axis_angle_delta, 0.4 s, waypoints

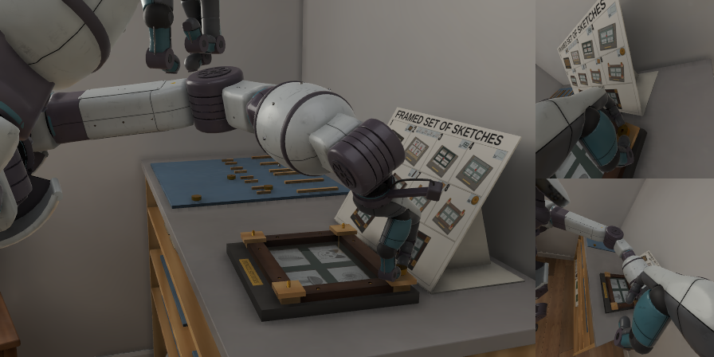R 342 -444 384, 0 0 -100, 71 71 0, 16, tips 24 32 133, 26 84 135, 8 55 93. L 712 -364 44, 2 2 -100, -78 -63 -3, 8, tips 24 -38 134, 26 -79 136, 9 -54 93. Base. Camera 167 -1109 427, 38 90 -24, 92 -39 0

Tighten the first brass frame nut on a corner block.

right position: 0.0 0.0 0.0; gripper: 1.6; thumb: 0.0 0.0 0.0; middle: 0.0 0.0 0.0
left position: 0.0 0.0 -0.1; gripper: 0.0; thumb: 0.1 -0.3 -0.3; index: 0.1 0.8 -0.4; middle: 0.0 0.1 -0.4
base: 0.0 0.0 0.0
